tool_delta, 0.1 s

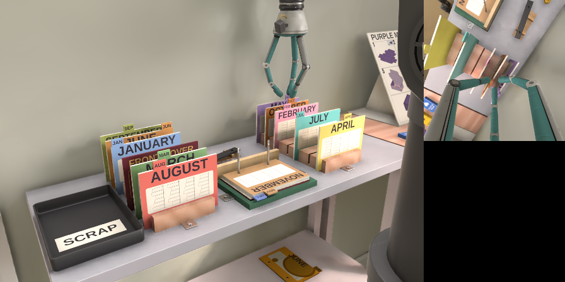R 191 224 944, 0 100 0, -52 0 85, 21, tips 0 -17 199, 15 8 199, -14 9 199. Base. Camera 1144, -1 35 94, 100 2 0

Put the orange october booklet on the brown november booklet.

R500499513t500500500i500500500m500500500
